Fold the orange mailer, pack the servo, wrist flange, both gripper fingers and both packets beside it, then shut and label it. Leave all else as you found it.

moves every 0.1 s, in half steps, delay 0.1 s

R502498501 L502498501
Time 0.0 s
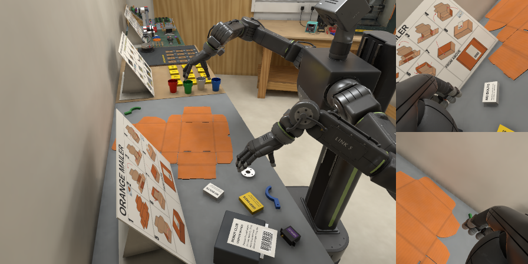C535 R503606510500600500400500498080t513490603i518589604m503590605r489590602l476588586e562572578 L548624395500600500600500503080t513510603i518411604m503410605r489410602l476412586e632608361

R502496501 L502496501
R503488502e500490500 L502488501e498488499
R503476502e500478500 L503476502e498476499
R502464504e500466500 L502462504e498462499
R503452502e498458499 L502452504e498454499
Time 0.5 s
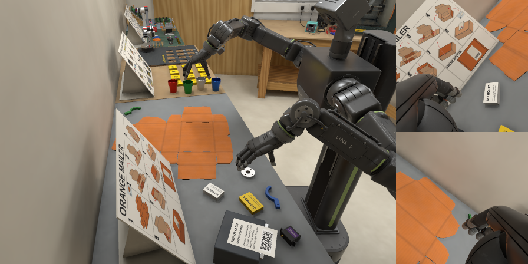C535 R503604510500600500400500498080t513490603i518589604m503590605r489590602l476588586e562570578 L548622395500600500600500503080t513510603i518411604m503410605r489410602l476412586e632606361

R502442501e499450497 L502442501e496446500
R502442501e499448497 L502440501e496446500
R501446503e498450499 L502444501e498446499
R502448504e500450500 L503446502e498446499
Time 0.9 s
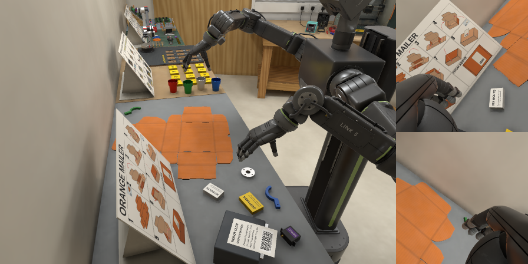C535 R503595510500600500400500498080t513490603i518589604m503590605r489590602l476588586e562562577 L548613395500600500600500503080t513510603i518411604m503410605r489410602l476412586e632597361

R502450504e500452500 L503450502e500448500
R503450502e498452499 L502450504e498450499
R502448501e498450499 L501448503e498446499
R502448501e498448499 L502446501e498446499
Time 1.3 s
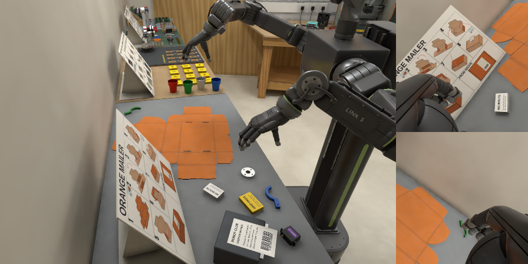C535 R503586510500600500400500498080t513490603i518589604m503590605r489590602l476588586e562553578 L548603395500600500600500503080t513510603i518411604m503410605r489410602l476412586e632588361

R502446501e498448499 L502446501e500444500
R503446502e500448500 L503446502e500446500
R503446502e500448500 L503446502e498446499
R502448504e500450500 L503448502e498448499
